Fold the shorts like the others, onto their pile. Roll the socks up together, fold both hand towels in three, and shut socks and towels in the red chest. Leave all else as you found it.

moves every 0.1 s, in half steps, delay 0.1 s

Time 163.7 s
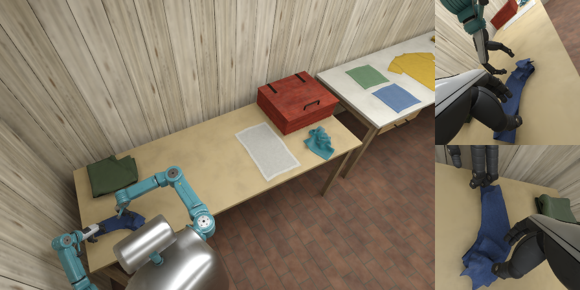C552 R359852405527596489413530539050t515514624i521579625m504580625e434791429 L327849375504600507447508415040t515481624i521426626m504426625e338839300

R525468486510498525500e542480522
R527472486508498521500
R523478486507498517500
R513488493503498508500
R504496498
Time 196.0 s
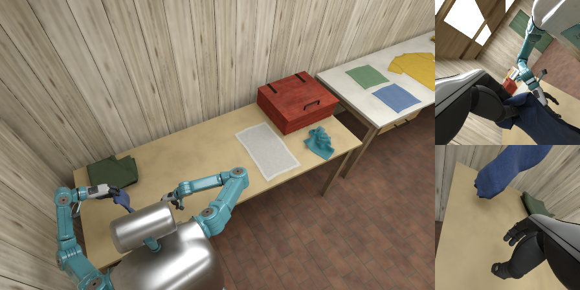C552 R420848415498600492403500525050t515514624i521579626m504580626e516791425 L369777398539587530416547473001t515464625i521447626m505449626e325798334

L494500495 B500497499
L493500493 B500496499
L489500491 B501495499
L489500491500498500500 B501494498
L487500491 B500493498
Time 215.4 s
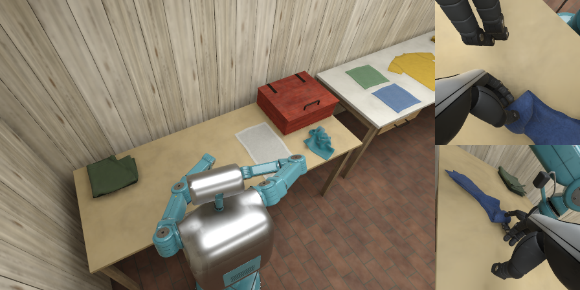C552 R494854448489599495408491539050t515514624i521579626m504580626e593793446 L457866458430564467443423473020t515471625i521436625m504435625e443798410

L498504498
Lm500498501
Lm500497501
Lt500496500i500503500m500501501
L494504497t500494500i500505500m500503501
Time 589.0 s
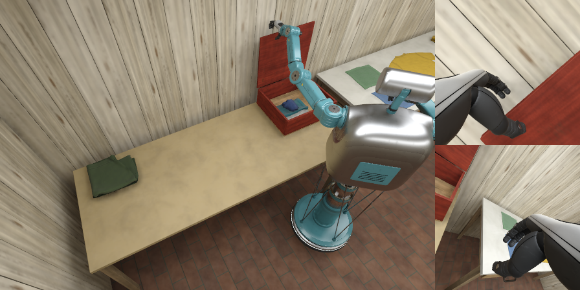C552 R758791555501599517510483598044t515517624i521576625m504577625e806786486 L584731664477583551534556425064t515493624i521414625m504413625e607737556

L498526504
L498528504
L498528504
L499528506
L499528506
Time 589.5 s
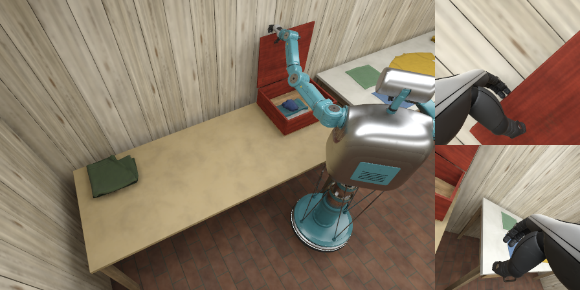C552 R758791555501599517510483598044t515517624i521576625m504577625e806786486 L583738665477583551534556425064t515493624i521414625m504413625e606742556

L500526504
L498520502
L498512502498502500500
hold
L502500500500500500500
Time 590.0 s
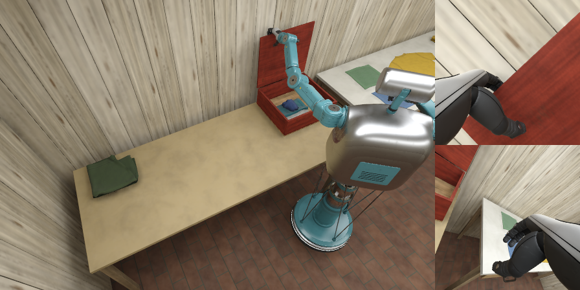C552 R758791555501599517510483598044t515517624i521576625m504577625e806786486 L583743666477583551534556424064t515493624i521414625m504413625e605745556

hold
L500500500
Lt500497500i500503500m500503500
L500498500t500491500i500508500m500508500
L500498498t500488500i500512500m500512500
L505500486t500489500i500511500m500511500
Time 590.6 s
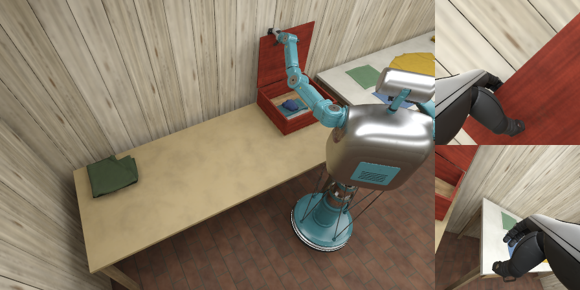C552 R758791555501599517510483598044t515517624i521576625m504577625e806786486 L583743666477583551534556424053t515488624i521420625m504419625e605745556

L510504473t500497500i500502500m500501500
L515508463t500501500i500501500m500501500
L518508459t500498500m500503500
L520508458t500494499i500506499m500504499e462532475
L520508456500500500500t501487498i500510499m500504499
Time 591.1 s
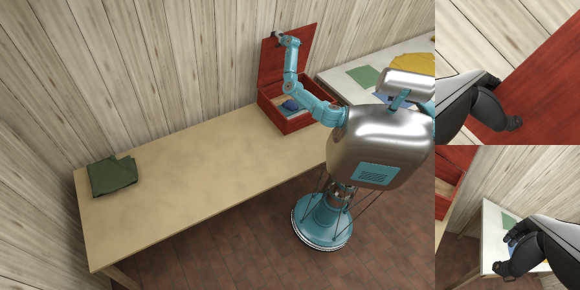C552 R758791555501599517510483598044t515517624i521576625m504577625e806786486 L586744659477583551534556424041t515482624i521425625m504426625e599753552

L520510456t501484497i500512498m500504499
L520510458500500500500t501489497i500508498
L520508460502500500500t499509502i500493501m500498501
L517508461t498513503i500490502
L515508463502500502500t499512502i500490502
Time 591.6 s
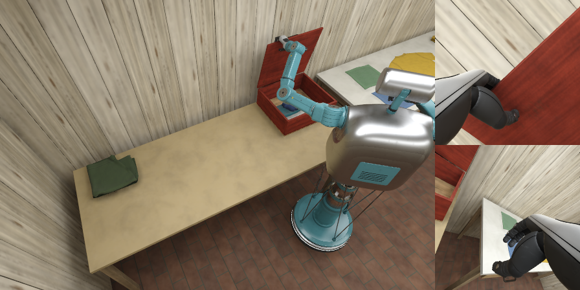C552 R758791555501599517510483598044t515517624i521576625m504577625e806786487 L592746646477582552534557425027t516473623i521431625m504429625e590760546

L517508463t500503500i500498500
L517508463502500500500i500501500
L517510463504500500500t500497500i500502500
L515512465504500502500
L515512465
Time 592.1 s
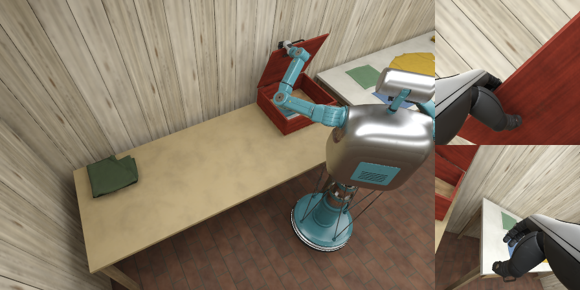C552 R758791555501599517510483598044t515517624i521576625m504577625e806786487 L596748636476580555533560427037t515480625i521427626m504428625e585765540

L517512463502500502500t500498500
L517514463504500502500
L515516465506500503500t500497500
L515516467t500497499
L515516469504500500500
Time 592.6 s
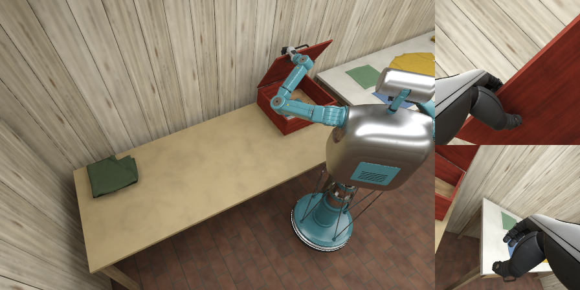C552 R758791555501599517510483598044t515517624i521576625m504577625e806786487 L601752626474577558531563429036t515479625i521428626m504428625e580768533

L512514473504500502500t500497499
L508510479504500502500
L505508486e491496489
L503504494
hold
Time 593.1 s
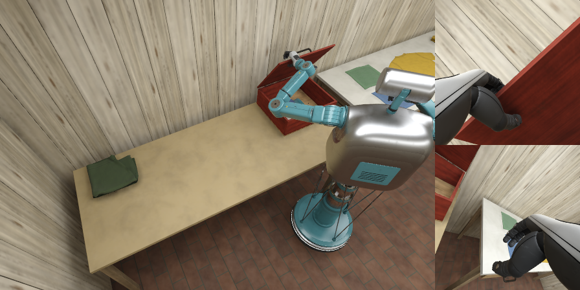C552 R758791555501599517510483598044t515517624i521576625m504577625e806786486 L603755620473575560531566431036t515479624i521428626m504428625e577769529

Lt500497500
hold
L500500500t500496500
L503504494502500500500
L505508488
L508512481504498502500
L512516475504498502500
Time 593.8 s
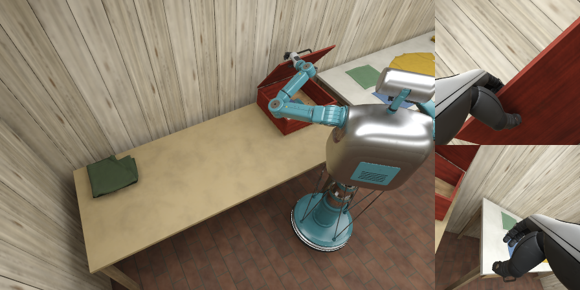C552 R758791555501599517510483598044t515517624i521576625m504577625e806786486 L604756619473575560531566432035t515478625i521428626m504428625e576769528

L517524467506500503500
L517528461508502503500
L518530459508500503500
L518532459508500505500t500497499
L519534462508500505500
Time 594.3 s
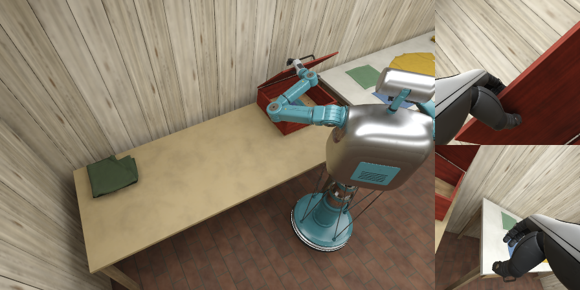C552 R758791555501599517510483598044t515517624i521576625m504577625e806786486 L608762610471570565529571436035t515478625i521428626m504428625e573771522

L517536461508500505500
L517536463510498505500e494510481
L515538463510498505500e496512482
L515540465510500505500
L515540467512500505500t500496499
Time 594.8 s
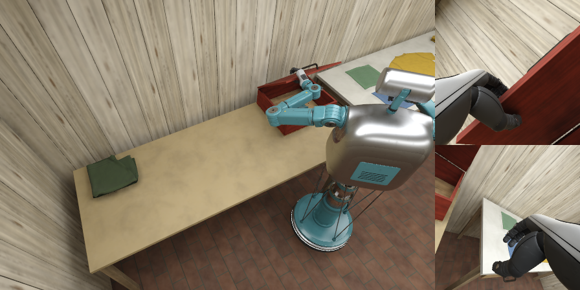C552 R758791555501599517510483598044t515517624i521576625m504577625e806786486 L612772600468563570526577442036t515479624i521428626m504428625e571774516

L515540467512500505500t500495499
L515542467512500505500
L515544469512500505500
L515544469512500505500t500494499
L513544469513500507500
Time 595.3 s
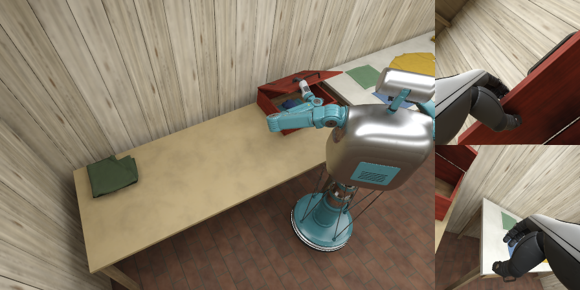C552 R758791555501599517510483598044t515517624i521576625m504577625e806786487 L616782592466555576523584450037t515480624i521428626m504428625e572781510

L513544471515500507500
L513546471515500507500t500494499e514526481
L515546471515500507500t500493499
L512546473515500507500
L512548473515498507500
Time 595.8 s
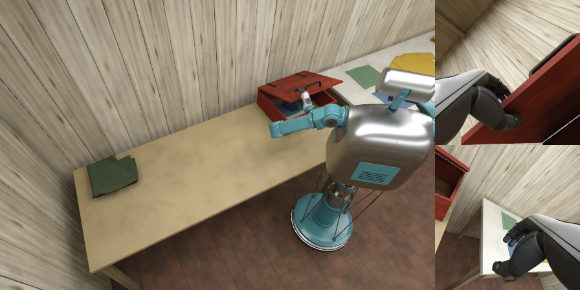C552 R758791555501599517510483598044t515517624i521576625m504577625e806786486 L620795583463540583516591463037t515480624i521428626m504428625e575789504

L512550473515498507500
L512550473514500505500
L512542475512502505500
L510534479510500505500t500493500
L507526485508500503500
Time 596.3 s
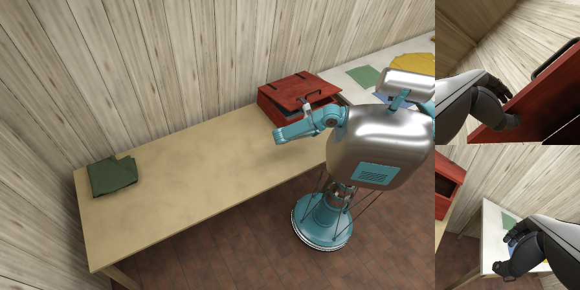C552 R758791555501599517510483598044t515517624i521576625m504577625e806786486 L623808576460527588511596476036t515479624i521428626m504428625e581797498

L507518489504500502500
L505508492t500493499
hold
hold
Lt501493498
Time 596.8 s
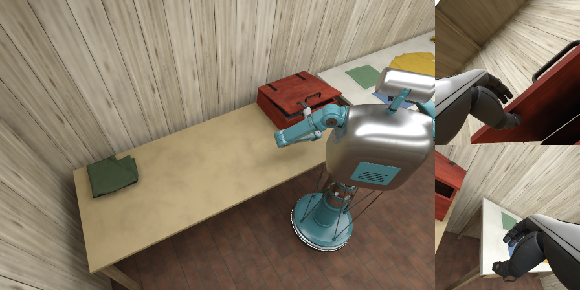C552 R758791555501599517510483598044t515517624i521576625m504577625e806786486 L624812574460523589509597479035t515478625i521428626m504428625e584800496

hold
L500502496502500500500
L503506492
L505512488502500500500
L505514488502500500500t500494499
L507516489504500502500
L507516489
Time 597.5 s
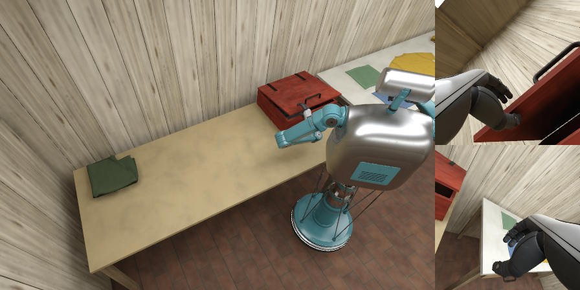C552 R758791555501599517510483598044t515517624i521576625m504577625e806786486 L625814572460521589509598481035t515478624i521428626m504428625e585801495

L505516488502500500500t500495499e511512485
L505518488502500500500e514512479
L505518488
L505518488502500500500
L503518490
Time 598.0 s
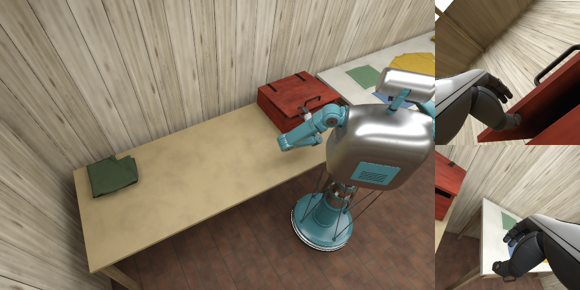C552 R758791555501599517510483598044t515517624i521576625m504577625e806786486 L626819569460518590508598483035t515478624i521428626m504428625e589804492

L503516492502500502500t500495499
L503516494
L502512496500500500500
hold
hold
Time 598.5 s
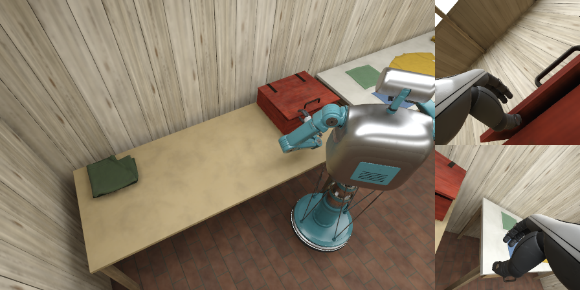C552 R758791555501599517510483598044t515517624i521576625m504577625e806786486 L627824568459517590507599485035t515478624i521428626m504428625e591806491

hold
L502502498
L502506498
L502506498498500500500
L502506498
L502506498
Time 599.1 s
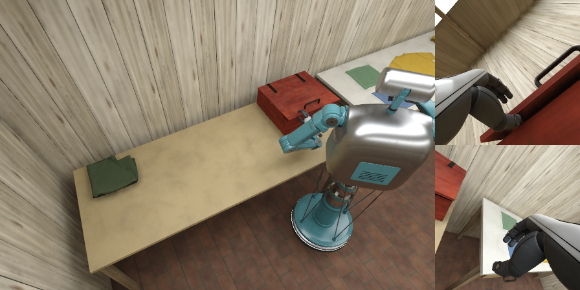C552 R758791555501599517510483598044t515517624i521576625m504577625e806786486 L627825568459517590507599485035t515478624i521428626m504428625e592807491

L500506498
L500506500t501494500e505506488
L500506500e508508483
L500506498e507506487
L500506500t501494499
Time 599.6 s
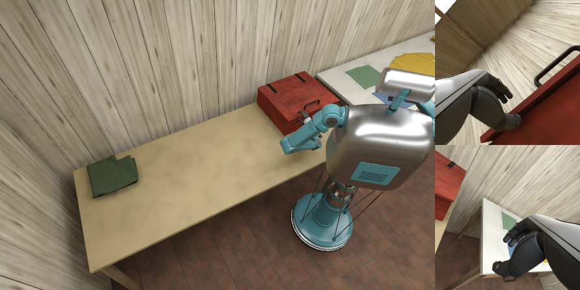C552 R758791555501599517510483598044t515517624i521576625m504577625e806786486 L627827567459518590507598484036t515479625i521428626m504428625e593808489

L500504500
L500502500
L500504500
L500504500t501495499
L500504500t501496499
